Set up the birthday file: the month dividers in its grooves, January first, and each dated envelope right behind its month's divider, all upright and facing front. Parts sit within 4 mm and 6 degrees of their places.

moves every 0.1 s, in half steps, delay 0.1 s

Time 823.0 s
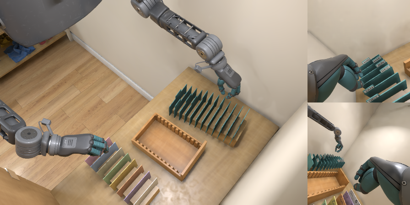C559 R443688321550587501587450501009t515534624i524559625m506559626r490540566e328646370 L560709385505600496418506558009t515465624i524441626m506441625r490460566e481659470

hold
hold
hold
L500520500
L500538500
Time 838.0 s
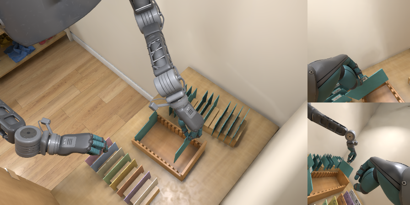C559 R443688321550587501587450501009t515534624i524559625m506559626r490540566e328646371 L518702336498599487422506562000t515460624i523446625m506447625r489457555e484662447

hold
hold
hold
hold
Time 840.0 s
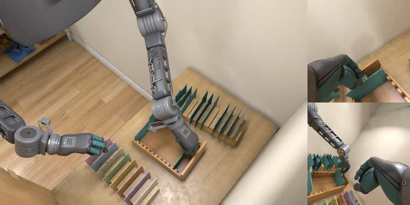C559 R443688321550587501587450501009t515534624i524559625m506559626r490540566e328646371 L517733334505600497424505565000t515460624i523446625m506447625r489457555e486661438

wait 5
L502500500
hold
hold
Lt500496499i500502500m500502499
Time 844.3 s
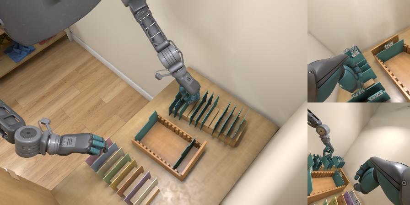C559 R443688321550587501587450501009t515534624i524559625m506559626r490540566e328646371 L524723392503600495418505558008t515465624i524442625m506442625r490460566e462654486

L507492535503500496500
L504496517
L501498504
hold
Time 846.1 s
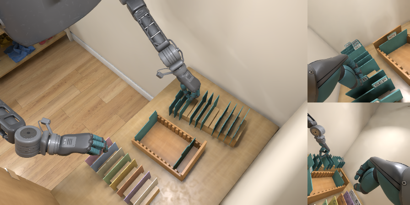C559 R443688321550587501587450501009t515534624i524559625m506559626r490540566e328646371 L525731396505600496419506558000t515461625i524446626m506446626r490460566e460654486

Lt501493498i499501499m500501499r500500499
L498498502t501487496i499502499m500502498r500500497
L500478500t501487496i499504498m499505497
L502454498t501489496i499505498r500500497
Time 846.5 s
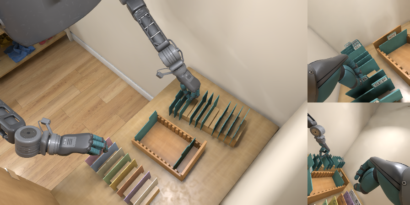C559 R443688321550587501587450501009t515534624i524559625m506559626r490540566e328646371 L525729397505600497418506558000t515459624i523445626m506445625r490460564e460654486

L500430498i499506497m499507497r500500497
L494414497i499506498
L483408489498502502500r500500497
L475408480
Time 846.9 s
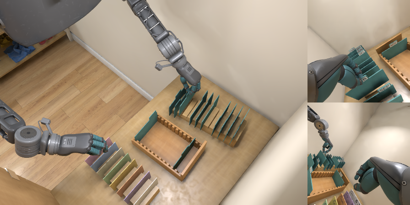C559 R443688321550587501587450501009t515534624i524559625m506559626r490540566e328646371 L524713395505600496419506558000t515459624i523446625m506446625r490460560e460652490

L458418471495502503500t501489496r500499497e491496503
L441430463495504503500
L430450453495504503500
L423468446495504503500m500505497r500499498
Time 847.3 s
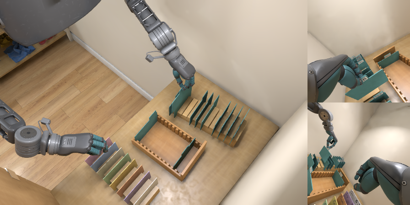C559 R443688321550587501587450501009t515534624i524559625m506559626r490540566e328646371 L513698388503600493420506559000t515459624i523446625m506446625r490459558e456652489

L420486443493504505500
L418498443493504505500e462510468
L418510443r500498499e487512476
L420516443495502503500e497512477
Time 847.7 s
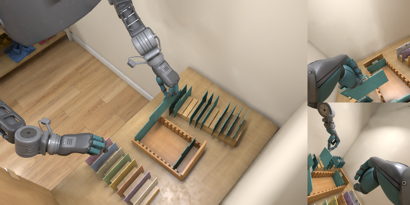C559 R443688321550587501587450501009t515534624i524559625m506559626r490540566e328646371 L496697376499599489421506561000t515459624i523446625m506446625r490458556e450654483

L430520453495502503500e509512481
L439520460e507510481
L459518474e508508485
L474512482e507506491
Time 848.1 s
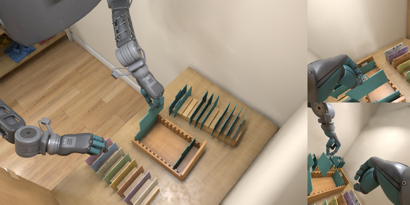C559 R443688321550587501587450501009t515534624i524559625m506559626r490540566e328646371 L483701367498599487421507561000t515459624i523446625m506446625r490456555e451657478

L489508492
hold
hold
hold
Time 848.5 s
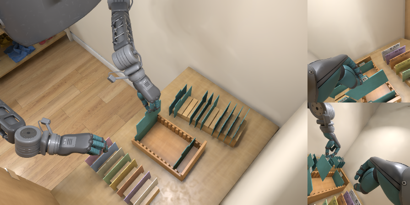C559 R443688321550587501587450501009t515534624i524559625m506559626r490540566e328646371 L482702366498599487421506561000t515459624i523446625m506446625r490456555e451657478

hold
hold
hold
L500512502498502502500
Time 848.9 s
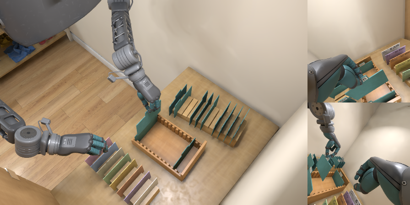C559 R443688321550587501587450501009t515534624i524559625m506559626r490540566e328646371 L482702366498599487421506561000t515459624i523446625m506446625r490456555e451657478

L500528502496502501500
L500548502
L500560500
L502566500
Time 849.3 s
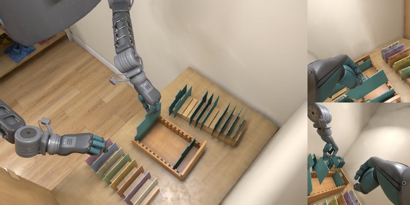C559 R443688321550587501587450501009t515534624i524559625m506559626r490540566e328646371 L482711366497599485422507562000t515459624i523446625m506446625r490456555e452657479

L502564500
L502550500
L502534502e510502498
L498530500502500498500e521506493
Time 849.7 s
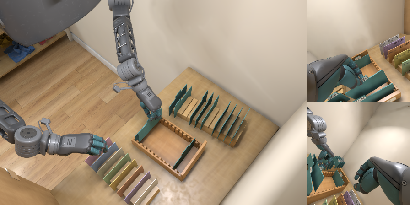C559 R443688321550587501587450501009t515534624i524559625m506559626r490540566e328646371 L482721366497599485422507562000t515459624i523446625m506446625r490456555e453657477

L493532493507500495500e523510483
L490538486511500492500e513514470
L490540484513500492500e511514465
L492536489509500493500e516510472
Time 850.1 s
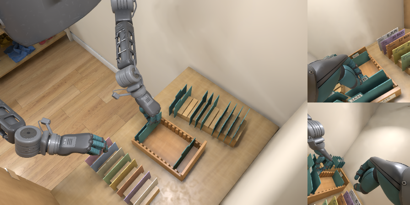C559 R443688321550587501587450501009t515534624i524559625m506559626r490540566e328646371 L480729365501600492422506563000t515459624i523446625m506446625r490456555e456660472

L499526496505500497500e519506485
L500516500e513502494
hold
hold
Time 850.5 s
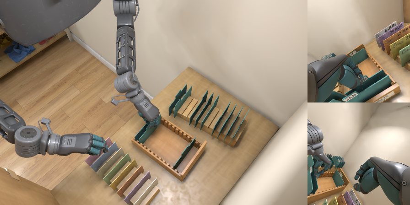C559 R443688321550587501587450501009t515534624i524559625m506559626r490540566e328646371 L480733364503600494422506563000t515460624i524446625m506446625r490456555e459661470

hold
Lt500495498i500503499m500503499
Lt499500500i500501500m500501500
Lt500502500i500498500m500498500
Lt500504500i500496500m500496500
L500498500i500496500
Lm500498500
Lt500502500m500499500r500502504
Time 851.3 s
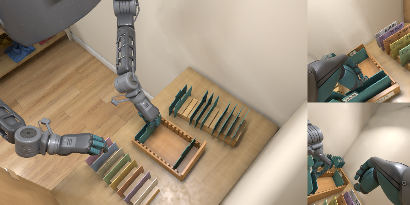C559 R443688321550587501587450501009t515534624i524559625m506559626r490540566e328646371 L480733364503600494422506563006t514464624i524442625m506442625r490456555e459661470

Lm500499500r500501505
Lr500501505
Lr500501506
L506486499t501500500r500501505
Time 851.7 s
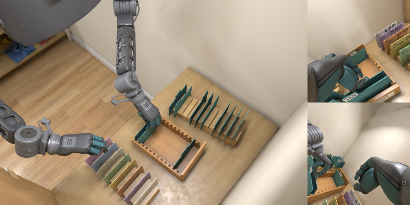C559 R443688321550587501587450501009t515534624i524559625m506559626r490540566e328646371 L480733364502600494422506563008t514465624i524442625m506442625r490458560e459661470

L514464498r500501504
L541452496r500501502
L574458491
L603466487502498498500
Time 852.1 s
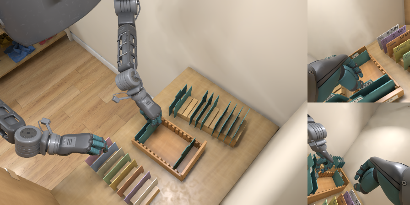C559 R443688321550587501587450501009t515534624i524559625m506559626r490540566e328646371 L486726363502600494422506563008t515465624i524442625m506441625r490459565e463661471

L611472487r500500501
L611476487502498500500e566502480
L613480487502496498500e568500478
L614480485500496498500
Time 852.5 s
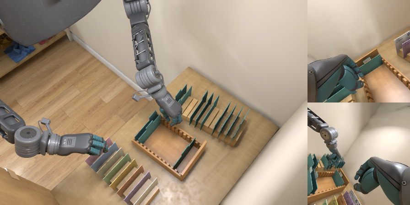C559 R443688321550587501587450501009t515534624i524559625m506559626r490540566e328646371 L509720361503600495421505562008t515465624i524442625m506441625r490460566e476661467

L612482485
L613484487500498500500
L613486487502496498500
L611486487502496498500
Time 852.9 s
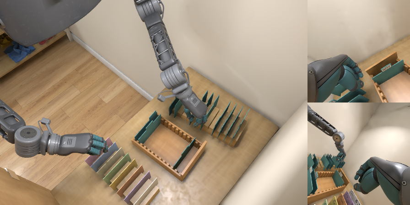C559 R443688321550587501586450501009t515534624i524559625m506559626r490540566e328646371 L529717358504600495420506560008t515465624i524442625m506441625r490460566e485660463

L611486487
L605488488500498500500e558480466
L593490488e551480469
L570494490500498498500e538486475
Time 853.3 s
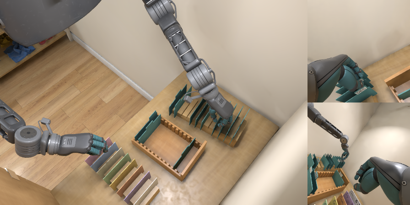C559 R443688321550587501587450501009t515534624i524559625m506559626r490540566e328645371 L554714355504600497419505558008t515465624i524442625m506441625r490460566e499656454

L547498495e523492483
L525500498
hold
hold
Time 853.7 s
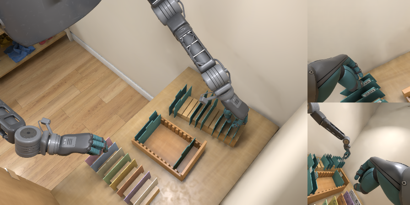C559 R443688321550587501587450501009t515534624i524559625m506559626r490540566e328646371 L564714354505600497419506558008t515465624i524442625m506441625r490460566e503655451

hold
hold
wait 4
L500520500
L502536498
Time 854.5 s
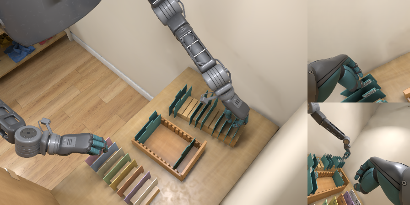C559 R443688321550587501587450501009t515534624i524559625m506559626r490540566e328646371 L564714354505600497419506558008t515465624i524442625m506441625r490460566e502655451

L500538500
L502524500t500495500i500505500m500504500
L500514500
L500506498i500506500m500504500
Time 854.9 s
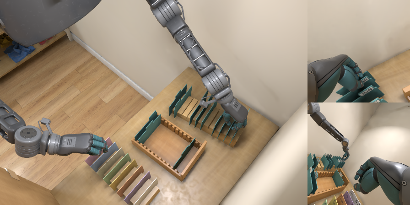C559 R443688321550587501587450501009t515534624i524559625m506559626r490540566e328646371 L564721354505600497419506558005t515463624i524444626m506443625r490460566e502656449

L500502500t500495500i500505500m500505500
Lt500500499i500501499m500502500
Lt500495498i499503498m500501499r500500499
Lt501490496i498504497m500502498r500500497
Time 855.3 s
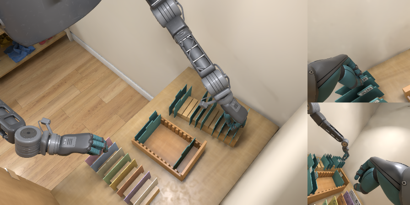C559 R443688321550587501587450501009t515534624i524559625m506559626r490540566e328646371 L564721354505600497419506558000t515462625i524447626m506447626r490460566e501656449

Lt501487496i498505498m500503498
Lt501489496r500500497
L500488500i499506498m499504498r500500497
L500466500t501491497
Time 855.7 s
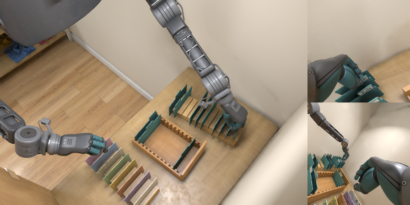C559 R443688321550587501587450501009t515534624i524559625m506559626r490540566e328646371 L564721354505600497419506558000t515459624i523446626m507446625r490460563e501656449

L500440500r500500497
L500418500
L498402502r500499497
L494394501
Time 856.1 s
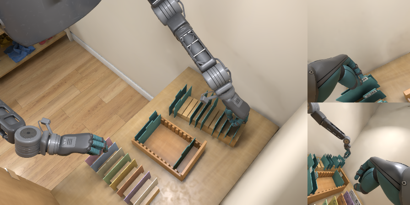C559 R443688321550587501587450501009t515534624i524559625m506559626r490540566e328646371 L564707354505600497419506558000t515460624i524447625m506446625r490460560e504654453

L478402501
L447418500500502502500r500499498e502496516
L419444500e487504520
L403468501498502502500
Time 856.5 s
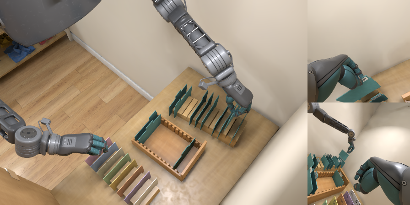C559 R443688321550587501587450501009t515534624i524559625m506559626r490540566e328646371 L559690354505600496419506558000t515460624i524447625m506446625r490458558e505653455

L395486500498502502500
L391500500497502504500
L391508498497502504500
L393514500498504502500
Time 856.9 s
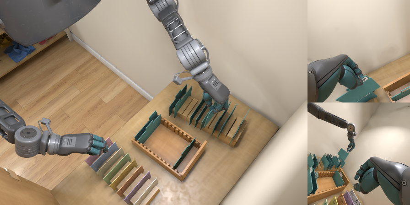C559 R443688321550587501587450501009t515534624i524559625m506559626r490540566e328646371 L535686354503600494420506559000t515460624i524447625m506446625r490458556e495658459

L395518500498504502500
L395520500
L395524500498502502500
L395526500498502502500e453510513
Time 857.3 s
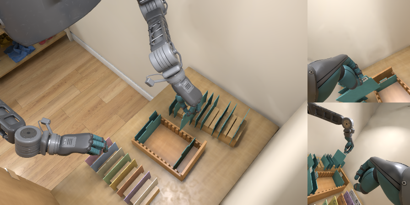C559 R443688321550587501587450501009t515534624i524559625m506559626r490540566e328646371 L512690354502600493421506561000t515460624i524447625m506446625r490458556e484660462

L397530501497502504500
L397532499497502504500
L403532499498502502500
L415528499
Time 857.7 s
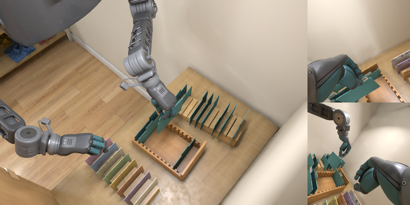C559 R443688321550587501587450501009t515534624i524559625m506559626r490540566e328646371 L491696354500600491422506562000t515460624i524447625m506446625r490458556e473662464

L437522501
L460518500
L480510501500502500500
L490504498
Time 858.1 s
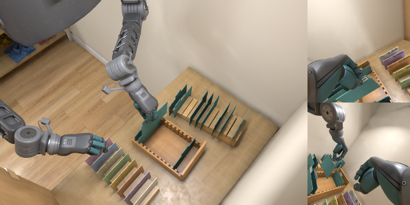C559 R443688321550587501587450501009t515534624i524559625m506559626r490540566e328646371 L479700354501600490422506562000t515460624i524447625m506446625r490458556e468662464

hold
L500500500
hold
hold
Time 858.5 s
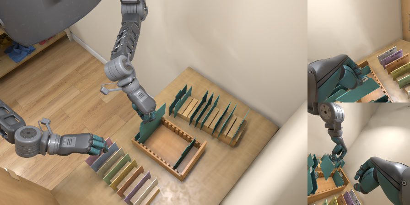C559 R443688321550587501587450501009t515534624i524559625m506559626r490540566e328646371 L478700354500600490422506563000t515460624i524447625m506446625r490458556e468662464

hold
hold
L500514498498494500500
L501530496498490500500
L500548498
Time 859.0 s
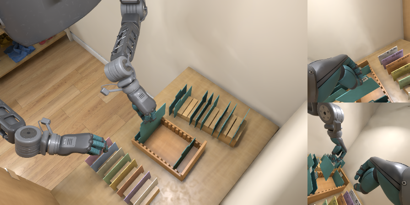C559 R443688321550587501587450501009t515534624i524559625m506559626r490540566e328646371 L478703353501599490420507560000t515460624i524447625m506446625r490458556e467662464

L502560498e502500498
L502568500500498498500e506500499
L500564500
L500550502
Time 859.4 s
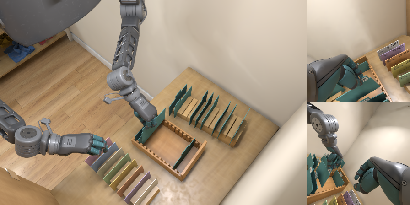C559 R443688321550587501587450501009t515534624i524559625m506559626r490540566e328646371 L478715353501599490419507558000t515460624i524447625m506446625r490458556e467662464

L502534502
L500532498503502496500
L495536491507500495500
L490544486511500492500
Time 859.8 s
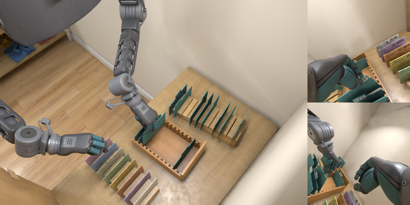C559 R443688321550587501587450501009t515534624i524559625m506559626r490540566e328646371 L478724353503600492420508559000t515460624i524447625m506446625r490458556e466663461

L488544484511500492500
L492538489509500493500
L497530495
L500516498502500498500
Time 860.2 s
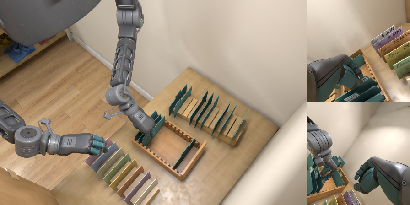C559 R443688321550587501587450501009t515534624i524559625m506559626r490540566e328646371 L476732351508600498420507559000t515460624i524447625m506446625r490458556e464664455

L500506500
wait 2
Lt501495499i499503499m500502499
L500498498t499500500i500501500m500501500
Lt500502500i500498500m500498500
Lt500504500i500496500m500496500
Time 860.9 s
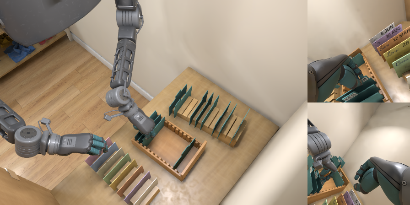C559 R443688321550587501587450501009t515534624i524559625m506559626r490540566e328646371 L476733351508600499420507559000t514461624i524447626m506446625r490458556e464664454

hold
Lm500498500
Li500498500m500499500r500501504
Li500498500r500501505
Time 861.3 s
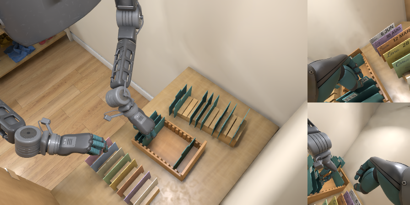C559 R443688321550587501587450501009t515534624i524559625m506559626r490540566e328646371 L476733351508600499420507559007t514464624i524443625m506442625r490458556e464664454

Lr500501505
Lr500501506
L500480502m500499500
L500450502
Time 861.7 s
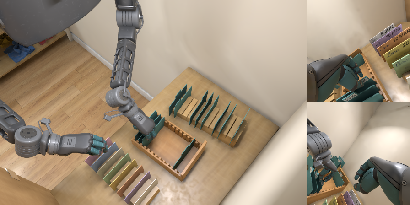C559 R443688321550587501587450501009t515534624i524559625m506559626r490540566e328646371 L476733351508600499420507559008t515464624i524441625m506442625r490460563e463664455

L500444502e506498511
L500468500r500500501e507500505
hold
Lt500501500
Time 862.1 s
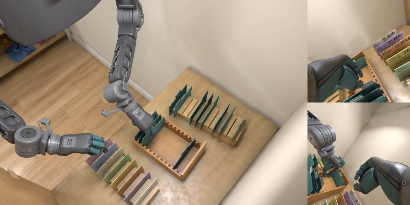C559 R443688321550587501587450501009t515534624i524559625m506559626r490540566e328646371 L477724351508600498420507559008t515465624i524441625m506441625r490460566e464664456

hold
L502500500
L511504506502500502500
L532510513505500505500e505498507
L557516523507500507500e508498513
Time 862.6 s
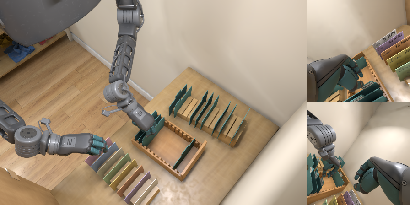C559 R443688321550587501587450501009t515534624i524559625m506559626r490540566e328646371 L478725352507600499420506559009t515465624i524441625m506441625r490460566e465664457

L578520532509498509500e511498520
L599520543509498509500e516496525
L616514552507498509500e520494529
L631506558503500509500e521492534
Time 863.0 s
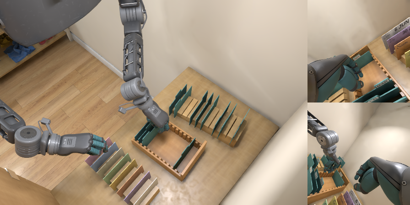C559 R443688321550587501587450501009t515534624i524559625m506559626r490540566e328646371 L495729359501600505419497559009t515465624i524441625m506441625r490460566e468663462

L640496566501500508500e521492536
L643484570497498504500e521490536
L641472572494498499500e523488536
L635464571491500495500e521488536
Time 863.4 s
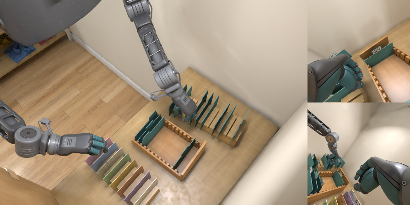C559 R443688321550587501586450501009t515534624i524559625m506559626r490540566e328646371 L524727373497600505419495558009t515465624i524441625m506441625r490460566e473661469

L623458567491500493500e518490531
L606456559491500491500e514490526
L584460547491500491500e511490520
L559470535495498493500e508492515
